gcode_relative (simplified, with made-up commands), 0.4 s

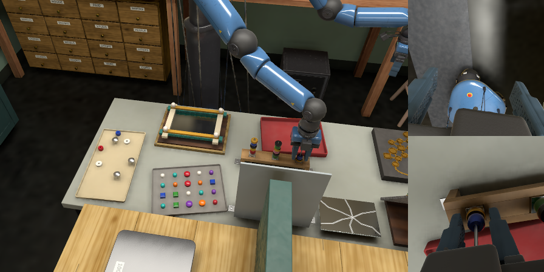R 664 -81 82, 1 0 -100, -65 -76 0, 34. L 547 528 170, 0 0 -100, 57 -82 0, 94. Base. Camera 1187 -816 1078, -58 36 -73, 53 85 0

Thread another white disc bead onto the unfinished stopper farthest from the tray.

T1 G91 G1 X11.0 Y-21.7 Z17.7
